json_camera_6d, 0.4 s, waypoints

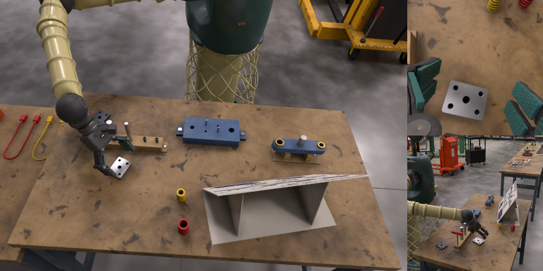R -282 86 937, 45 71 53, -42 70 -58, 100. Camera 1744, 6 -61 -79
{"arm": {"position": [-0.282, 0.086, 0.937], "rotation": [0.789, -0.039, -0.613, -0.417, 0.699, -0.581], "gripper": 0.100}}

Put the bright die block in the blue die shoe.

{"arm": {"position": [-0.288, 0.085, 0.943], "rotation": [0.789, -0.037, -0.613, -0.415, 0.703, -0.577], "gripper": 0.100}}
